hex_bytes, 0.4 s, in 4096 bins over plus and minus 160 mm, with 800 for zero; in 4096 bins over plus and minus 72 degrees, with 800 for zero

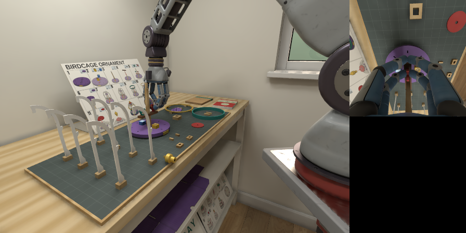R -78 205 742, -4 100 -7, 84 -1 -55, 0, tips 19 -6 146, 18 7 146, -18 9 146, -18 -10 146. Base. Camera 1105, -1 33 95, 100 2 0

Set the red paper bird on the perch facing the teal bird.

804802839800800800FF9800800800800800800800800800800800800800800800
